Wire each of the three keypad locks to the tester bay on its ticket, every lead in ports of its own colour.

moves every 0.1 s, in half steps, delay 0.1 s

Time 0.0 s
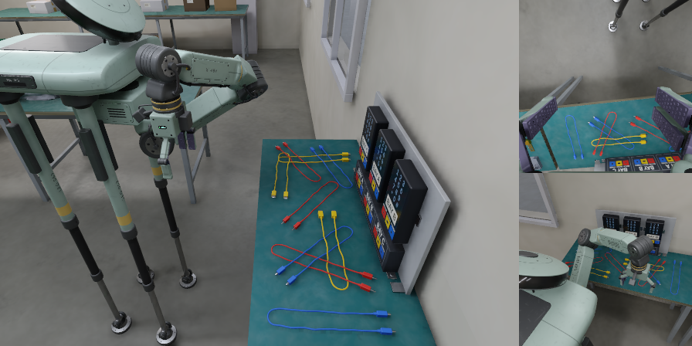C536 R451613415500600500517500599120e493589486

hold
B501497500
B505490500
B511481500
B516473500
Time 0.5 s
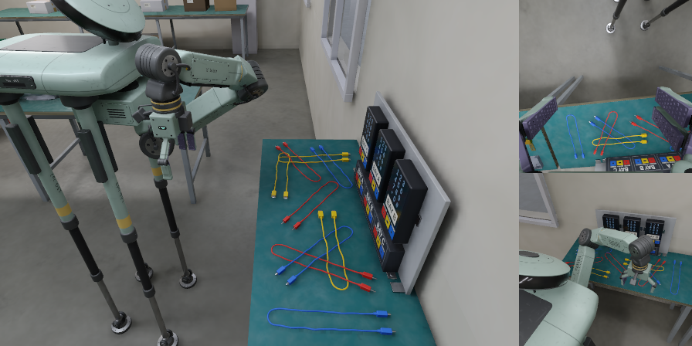C536 R452613411500600500517500599120e494589482

B519466500
B520463500
B519464499
B518468499
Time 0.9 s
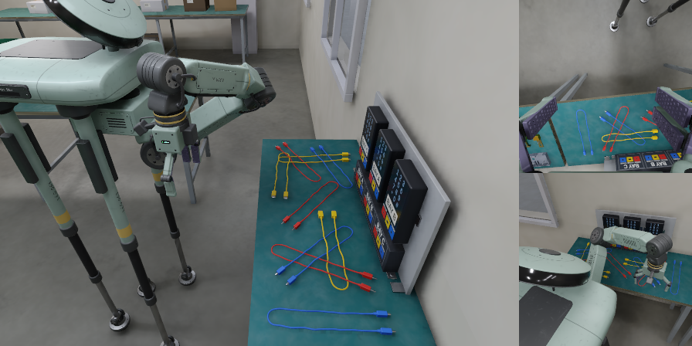C536 R457613395500600500517500599120e500589466

B515474500
B511481500
B504491500
hold
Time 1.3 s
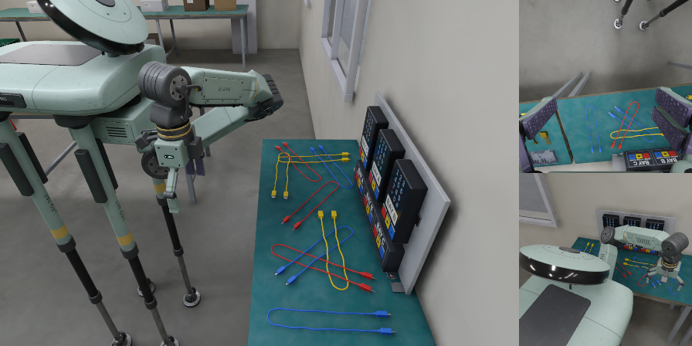C536 R461613386500600501517499599120e503589457

hold
hold
hold
hold
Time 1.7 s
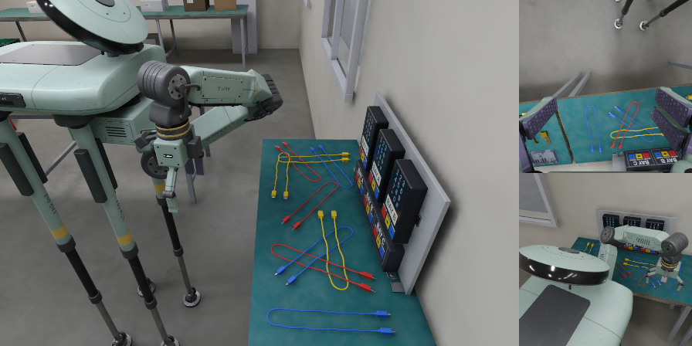C536 R460613387500600500517500599120e503589457

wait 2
R497502500500500503500
R491504502499500506500
R484506502500498510500e502502506
R477506502502496516500e500500510
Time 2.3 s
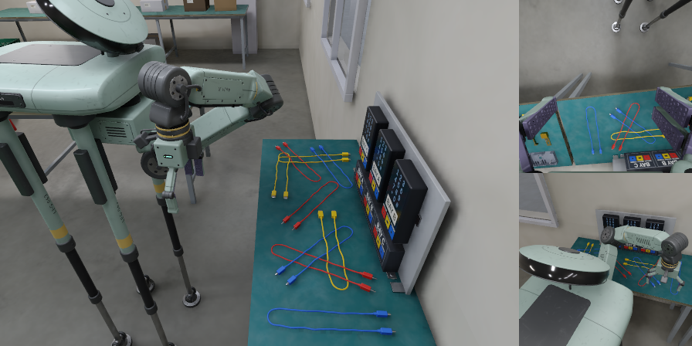C536 R459614387498600500517501599120e503589458

R470506503503496520500e501502512
R464508505503494528500e504508515
R455506506502492533500e506512518
R448502507503490538500e507514520
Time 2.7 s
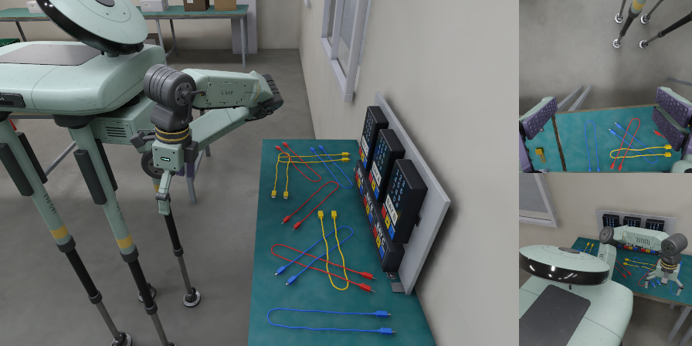C536 R452615387481598501513501599120e504590460

R441494504502488543500e507514522
R438486504506484548500e506514525
R434476502508480554500e506516528
R434466499509478558500e506518531
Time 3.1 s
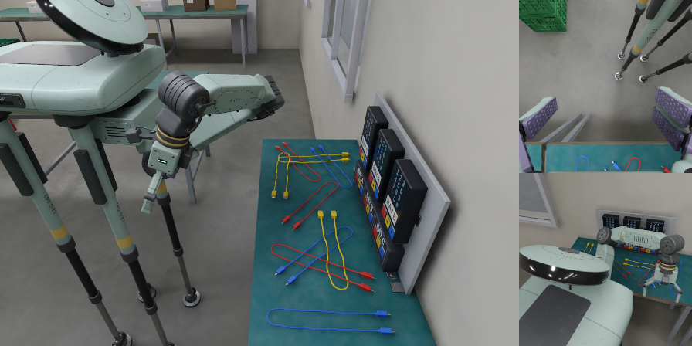C536 R442614388456590501504501600120e504592464

R438452494509474563500e508522534
R446438488513470568500e506522535
R456424481517466570500e506522538
R471412472521462574500e504524542
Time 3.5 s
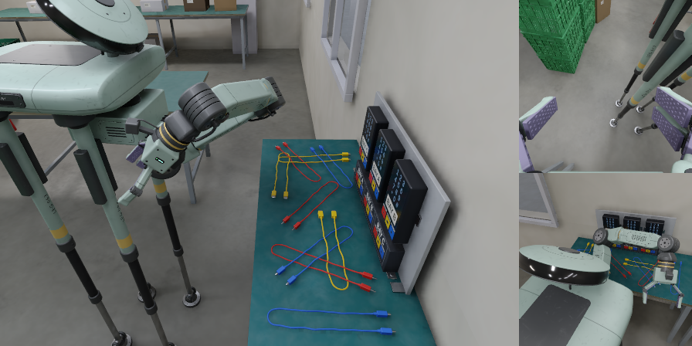C536 R427603387419558494485489598120e505596472

R492402463524458579500e502526543
R518396451529454583500e502530546
R544396442533450585500e500530547
R572406436537450587500e499532548
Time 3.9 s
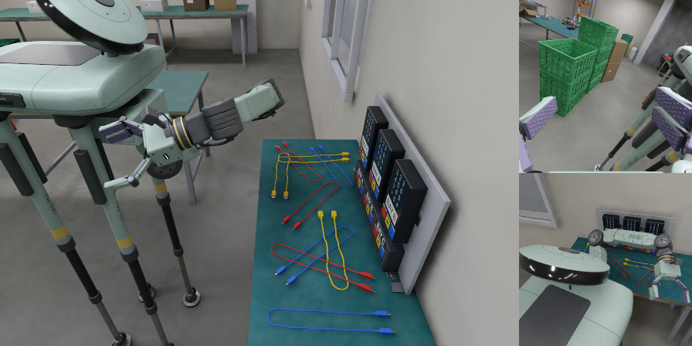C536 R427583378405512473470458586120e505601481

R603420431543450590500e496530551
R629442429547450592500e494532552
R649470431551450592500e491532552
R666502438555452594500e489534553
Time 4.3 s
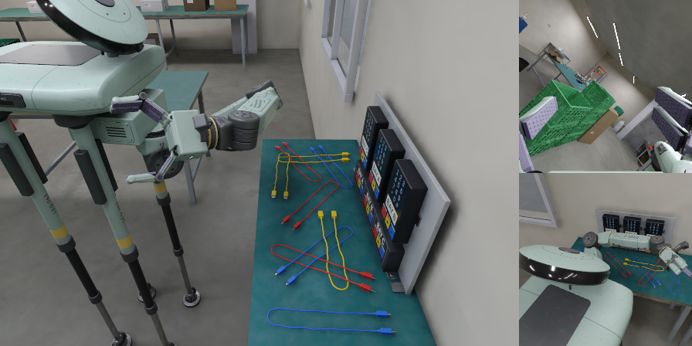C536 R449568364426472439484420557120e504606491

R674538450557454597500e487534552
R672572464560458597500e485534554
R658604482562462596500e484536552
R640632497562466596500e482534549
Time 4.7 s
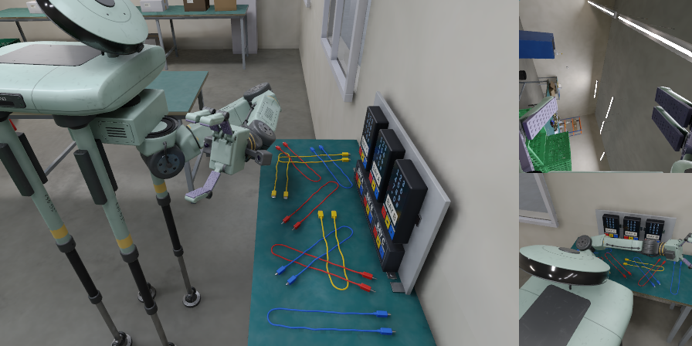C536 R483578355472469409533408521120e501612501

R614656515562472596500e479534548
R586672531565476594500e480534543
R560678540567480583500
R539662538566486555500
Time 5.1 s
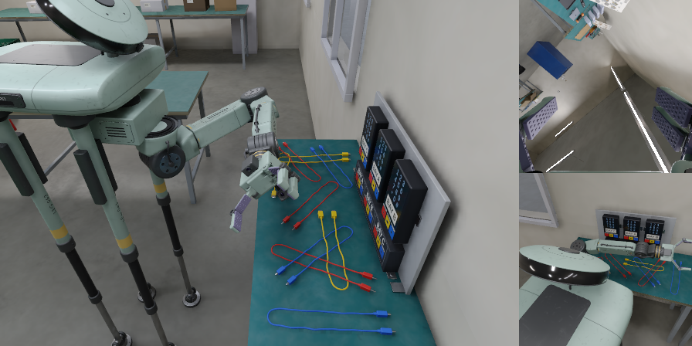C536 R505610359500505400583445498120e497620510

R527642532565494527500
R526618528562502503500
R527600530560508490500e517484472
R524586535556514485500e519488466
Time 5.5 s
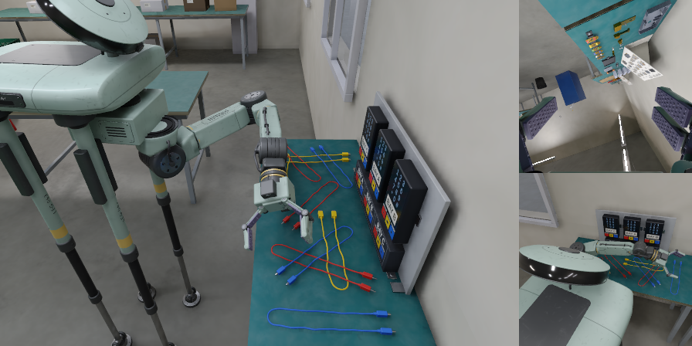C536 R511638365500546411591464481120e499620508

R522576539553516488500e520496467
R518564544550516490500e519496468
R515556546547518492500e517494470
R512548549545520494500e516492471
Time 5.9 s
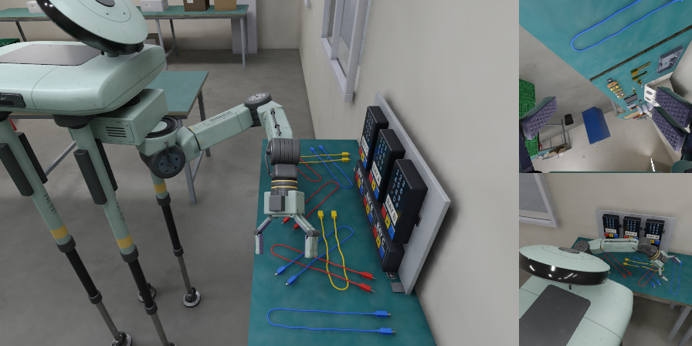C536 R515653374496575434585468458120e503620502

R509540548541520494500e514494472
R507530550538518497500e512496476
R506524548534518499500e510494477
R504518545532516499500e510496477
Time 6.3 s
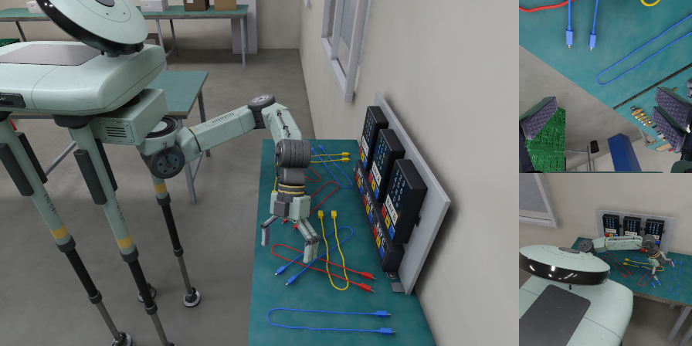C536 R517660384490590458577480439120e505619497

R503514540527516500500e509496478
R504510535524514502500e508498481
R502506529521512502500e508500481
R501504524517510502500
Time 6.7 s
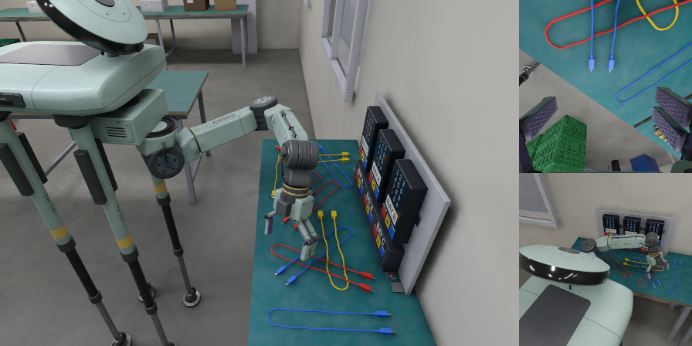C536 R517663392486596476570493429120e507619493

R500502520513508500500
R499502516510506500500
R500500510507504500500
hold
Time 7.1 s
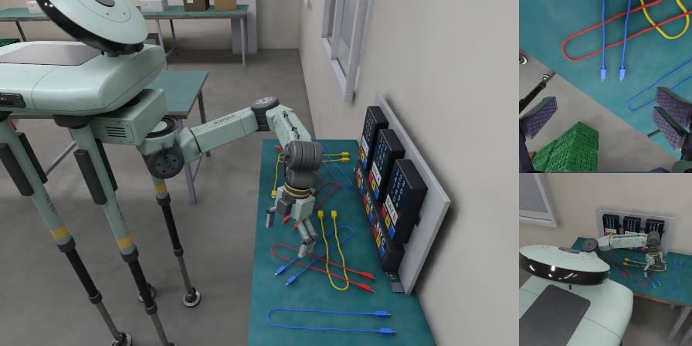C536 R517663396485598486566499425120e507618492

R501500502
hold
hold
R500508500500500500460
R500514500500500500460
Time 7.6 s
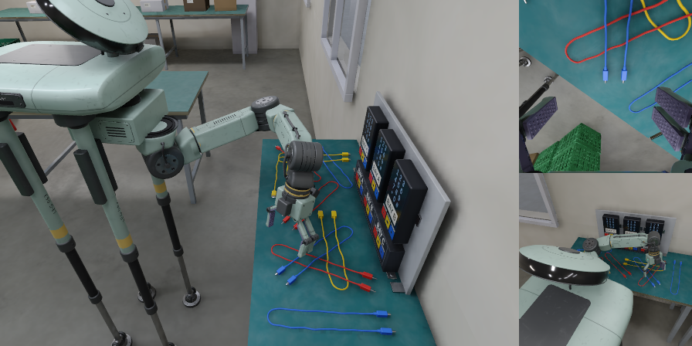C536 R517663396485598486565500424120e507618491

R500518500500500500460
R500520500500500500460
R500524500498500501460
R500530500498500501460
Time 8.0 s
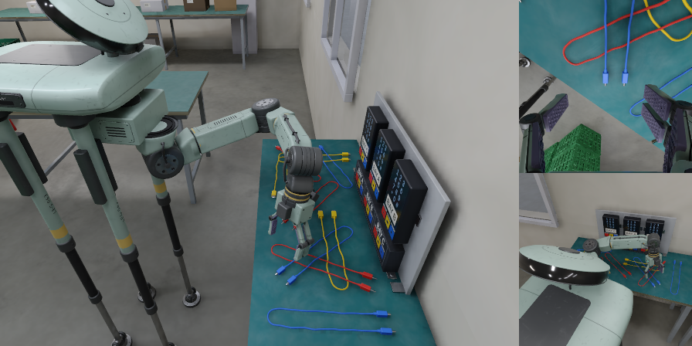C536 R517668396484598486565500424089e508621492

R500536500500500500460
R498540501500500500460
R498538501500500500460
R500532500500500500460
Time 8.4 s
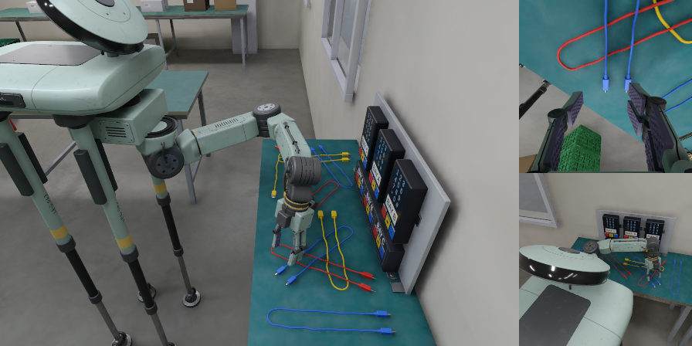C536 R517676396484598486565500424052e508626493

R500526500
R499520498
R500514500
R500514500
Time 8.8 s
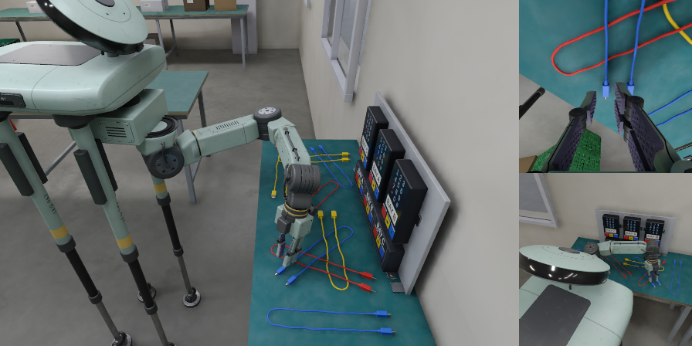C536 R517680396484598486565500424022e508628493

Re500498500
hold
hold
hold
